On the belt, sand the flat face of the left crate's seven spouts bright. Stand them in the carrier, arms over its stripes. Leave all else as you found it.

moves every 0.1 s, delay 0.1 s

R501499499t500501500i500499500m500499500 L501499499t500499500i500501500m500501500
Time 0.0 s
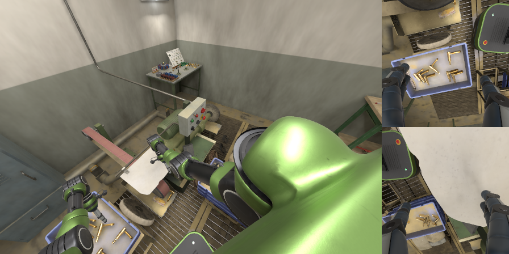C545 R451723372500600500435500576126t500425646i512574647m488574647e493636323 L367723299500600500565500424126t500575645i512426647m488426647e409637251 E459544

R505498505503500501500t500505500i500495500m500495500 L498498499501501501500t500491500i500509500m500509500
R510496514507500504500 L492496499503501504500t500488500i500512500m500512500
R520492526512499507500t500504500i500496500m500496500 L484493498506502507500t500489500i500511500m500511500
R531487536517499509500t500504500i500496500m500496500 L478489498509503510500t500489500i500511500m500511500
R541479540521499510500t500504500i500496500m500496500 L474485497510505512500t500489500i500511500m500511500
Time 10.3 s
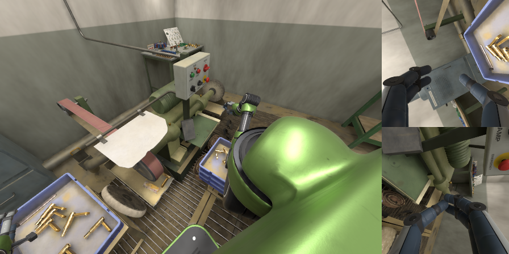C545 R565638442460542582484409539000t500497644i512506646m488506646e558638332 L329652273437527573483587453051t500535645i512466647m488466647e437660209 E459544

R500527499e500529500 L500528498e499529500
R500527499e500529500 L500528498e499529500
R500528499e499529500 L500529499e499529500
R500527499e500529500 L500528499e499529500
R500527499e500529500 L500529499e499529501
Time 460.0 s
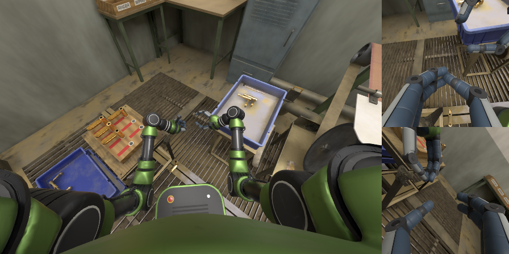C559 R511666367415528544507423563043t500469645i512529646m488529647e556656270 L489673361545567559570515430000t500504644i512496646m488496646e446657258 E496558

hold
R498500497496502502500m500499500 L500504496501502502500i500501500
R497501494492504505500t500504499i500497500m500496499 L500508491502504505500t500507501i500494501m500494501
R495503490487506508500t500502500i500499500m500499500 L501515485504506508500t500520502i500481501m500481501
R494504488483508511500t500505499i500496499m500496499 L501519481505508510500t500526501i500474500m500474500
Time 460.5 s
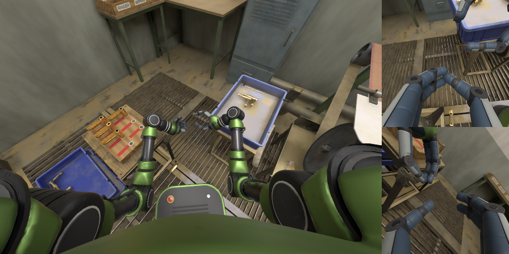C559 R511666366415528544511426566040t500471645i512528646m488528646e556656269 L489674359544568558568517428000t500507645i512493647m488493647e446657257 E496558

R494505487481509512500t500500501i500500501m500501500 L501522479505509512500t500523500i500477500m500477500
R494505486480509513500i500501500 L500523479505510512500
R495505486479509513500 L499523479505510513500
R496505485478509513500t500499500 L499523479505511512500
R497504486478508513500 L499522480504511513500
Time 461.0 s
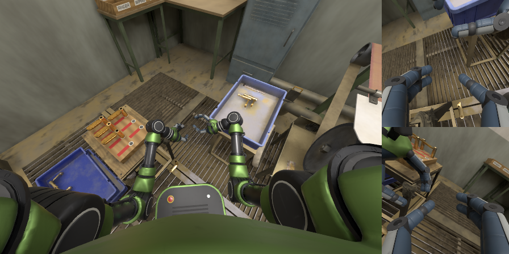C559 R509668362416526548529448580039t500471646i512528646m488528646e556657265 L489683352541571558555532423049t500534645i512467647m488467647e446658250 E496558

R497503486478508513500 L499522480504511512500
R498503487479508512500 L498522481503511513500
R499502487478508512500 L498523481503511512500
R500502487478508512500 L497522482502512512500
R500502487478508513500 L497522483502512512500
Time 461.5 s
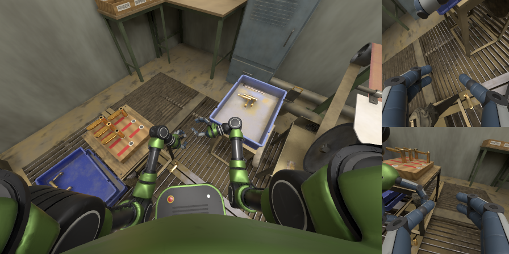C559 R508670357417527549545479587040t500471646i512528646m488528646e556658260 L488692345537574556537543418050t500534645i512467647m488467647e446658245 E496558

R500501488478508513500 L497522484502512512500
R500501488478508513500 L497523485502512513500
R501500489478508513500 L497523486501512513500
R501500489478508513500 L496523487501512512500
R501500489478508513500 L495522487501512512500
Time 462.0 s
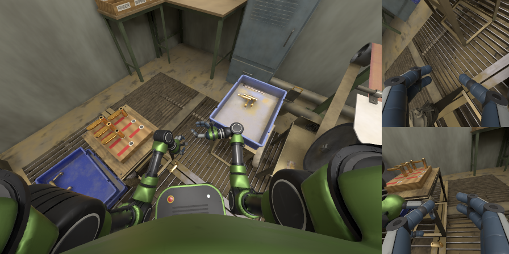C559 R508670353418528550555513583040t500471646i512528646m488528646e556658254 L487701339533579552515549414050t500534645i512467647m488467647e446658242 E496558

R502500490478508512500 L495523488501512512500
R502500490478508512500 L495523489500511513500
R502499491479508512500 L495523490500511513500
R502499491479508513500 L494523492500511513500
R502499491478507513500 L494523493500512512500
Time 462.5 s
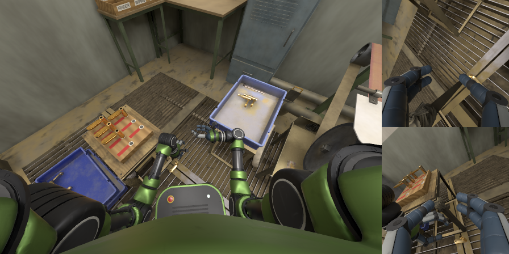C559 R509670349419530550558545568040t500471646i512528646m488528646e555658248 L485710335528584547494551414050t500534645i512467647m488467647e445658241 E496558

R502499491478507513500 L493523494500512512500
R502499491478507513500 L493523495500512512500
R501499492478508512500 L493523496500511513500
R501499492478508512500 L492522497500511513500
R501499492478508512500 L492522498500511513500
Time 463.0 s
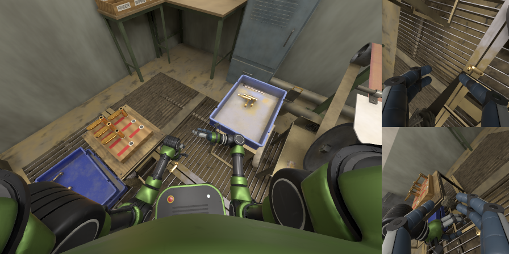C559 R510670346419531549554571545040t500471646i512528646m488528646e554658242 L482719333521588543473548417050t500534645i512467647m488467647e446658242 E496558

R501500492478507513500 L491522499500511513500
R501500492478507513500 L491522500500511513500
R501500493478507513500 L490522501500511513500
R501500492478508512500 L490522501500511513500
R501499493478508512500 L489522501500512513500
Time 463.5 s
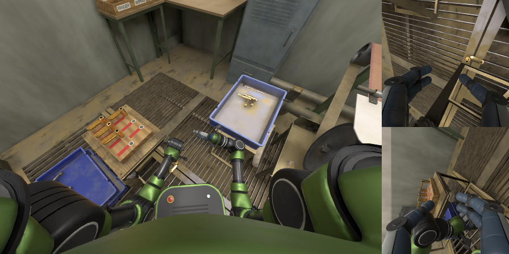C559 R510670343418532548544588516040t500471646i512528646m488528646e554657235 L479728332512591541453541422050t500534645i512467647m488467647e447658245 E496558

R501500492478508513500 L488521502500511513500
R502500492478508513500 L487521502500512513500
R502500492478508513500 L486520501500512512500
R502500492478508513500 L486520501501512512500
R501500492478508513500 L485519501501512512500
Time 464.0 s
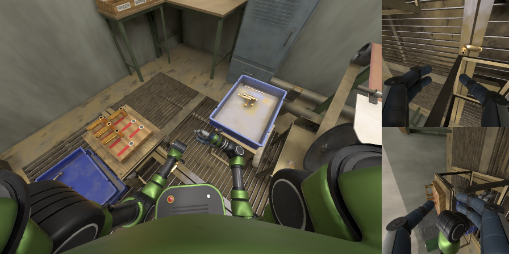C559 R511671341418533546529595484040t500471646i512528646m488528646e553656228 L474736333503592539435532431050t500534645i512467647m488467647e448658247 E496558

R501501492479508513500 L484519501501512512500
R501501493481507511500 L485516500501510511500
R501500494485506509500 L487513500500509509500
R501500496490504506500 L491508499
hold
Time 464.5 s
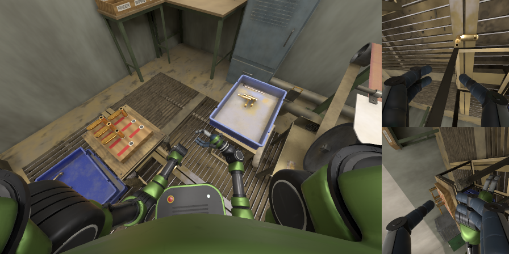C559 R511671338417532546512590459040t500471646i512528646m488528646e553654221 L468743334495592540422522441050t500534645i512467647m488467647e449658249 E496558

hold
hold
hold
hold
hold
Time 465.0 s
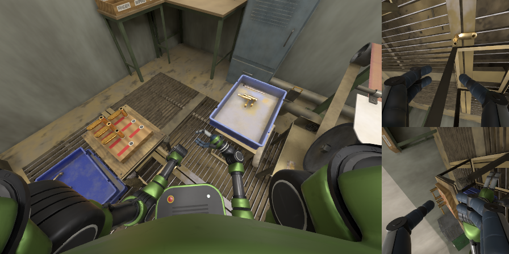C559 R511671338417532546510589456040t500471646i512528646m488528646e553654220 L467744333495592540421520442050t500534645i512467647m488467647e449658249 E496558

R500500499 L500501500
R500504499e500505500 L500505500e500505500
R500511499e500512500 L500511500e500512500
R500520499e500521500 L500520500e500521499
R500528499e500527500 L500527500e500527500
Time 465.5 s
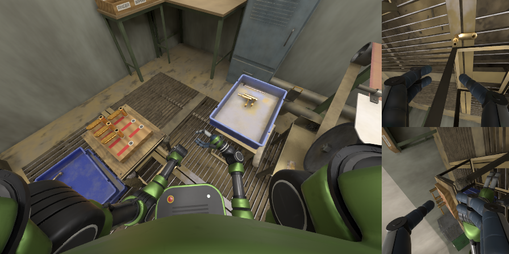C559 R511672338417532546510589456040t500471646i512528646m488528646e553654220 L467745334495592540421520442050t500534645i512467647m488467647e449658249 E496558

R500535499e500530501 L500535499e501530502
R500536499e500531501 L500536500e501530502
R500534500e500531501 L500534500e501530501
R500530500e500530501 L500530500e500530500
R500529500e500530500 L500529499e500530499
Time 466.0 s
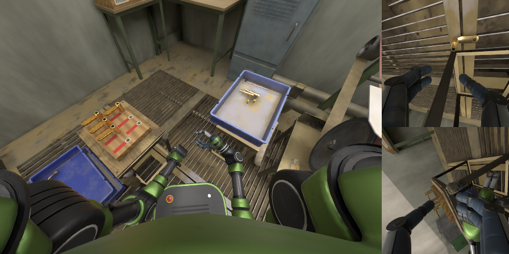C558 R506670336417532547509589455040t500471646i512528646m488528646e547650218 L462743333495592540420521443050t500534645i512467647m488467647e444654249 E496558

R500528499e500530500 L500528499e500530499
R500529499e500530500 L500529499e500530499
R500529499e500530500 L500529500e500530500
R500529499e500530500 L500529500e500530500
R500529500e500530500 L500529500e500530500
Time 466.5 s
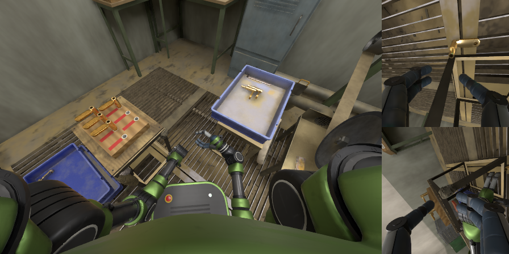C558 R508670334418532547509589455040t500471646i512528646m488528646e549650216 L464743330495592540420520443050t500534645i512467647m488467647e445654246 E496558

R499528500e500530500 L500528500e500530499
R499524500e500530499 L500524500e499530498
R500517499e500524499 L500517500e499524497
R500509499
hold
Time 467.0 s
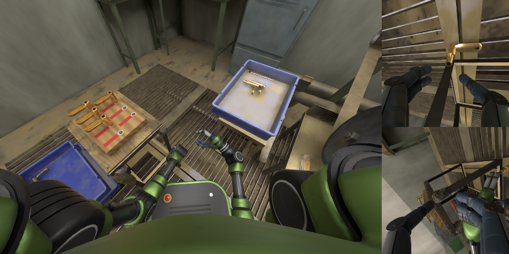C559 R510674337417532546510589456040t500471646i512528646m488528646e552655219 L466746333495592540421520442050t500534645i512467647m488467647e448659249 E496558

hold
L500501499
hold
hold
hold
